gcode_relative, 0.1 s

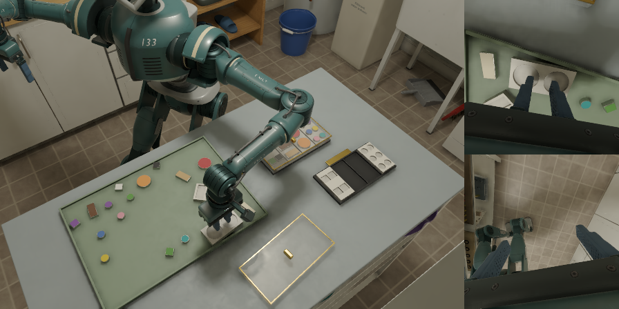R 310 -367 170, 0 0 -100, 0 -100 0, 110. L 416 460 46, 0 0 -100, 92 -38 0, 28. Base. Camera 812 702 958, -54 -28 -79, -47 88 0

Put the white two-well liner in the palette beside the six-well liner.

T2 G91 G1 X0.0 Y-0.1 Z-4.2
